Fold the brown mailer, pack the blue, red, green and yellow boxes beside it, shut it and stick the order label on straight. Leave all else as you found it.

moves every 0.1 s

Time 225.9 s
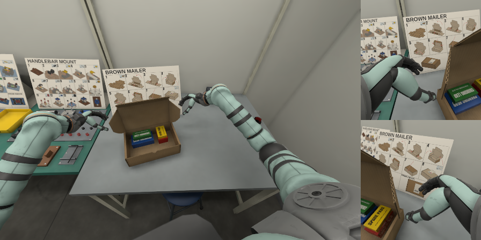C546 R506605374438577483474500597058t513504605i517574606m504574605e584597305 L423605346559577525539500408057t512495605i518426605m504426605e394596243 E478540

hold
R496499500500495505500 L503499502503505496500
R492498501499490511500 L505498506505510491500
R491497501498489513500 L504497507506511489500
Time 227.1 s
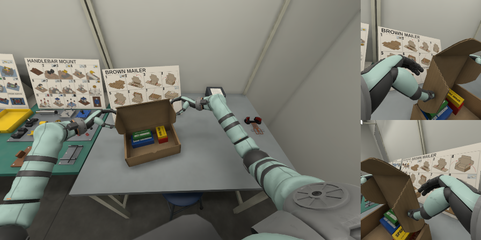C546 R494604368421548462448480583044t512513605i517568606m504570605e572605303 L435604348586548518509520403050t512492605i518430605m504428605e404603247 E478540

R494500482508499503500t501516497i500490499m500493499 L515501489508501502500t501492500i500506500m500504500
R495502484510499504500t501496500i500501500m500498500 L513502490510501502500t502486499i500510500m500506500
R496504484512500505500t501490501 L511503489512500503500t502485498i500510499m500506499
R499506484514501506500t501487502 L509505487515499504500t502482496i500511498m500508499
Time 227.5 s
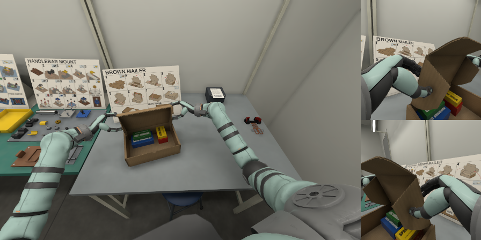C546 R492605363419549468449466579038t512516604i517566605m504566605e571611296 L439605345584548524508534406034t513482604i518437605m504433605e408609242 E478540

R502506484515501507500t501492500 L507506485517499504500t500506500i500496500m500500501
R504507485516500507500t501495500 L506507485517500504500t500511501i500493501
R504508486516500507500t502498500i500499500 L505509486517500504500t500514502i500492501
R504509487516499507500 L505510487517501504500t501510501i500496501m500499500
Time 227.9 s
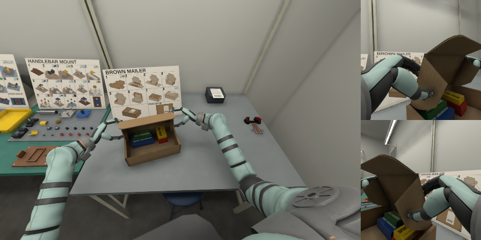C546 R494609357413546482455440566047t512508604i517567605m504566605e568619285 L442609339580546539505560420044t512489604i518432605m504434606e417617235 E478540

R504510488516498506500t501507500i500496500m500498500 L505510488517501505500i500499500e515509491
R503511489516498505500t501516499i500491499m500496500 L504510489516502506500i500501500e507505493
R503511489516497504500t501523496i500485498m500494499 L503511489515504507500t501497500i500501500e502502496
R504510491516495501500t501515497i500489498m500496499 L502510491513506509500t501486499i500505499m500503499
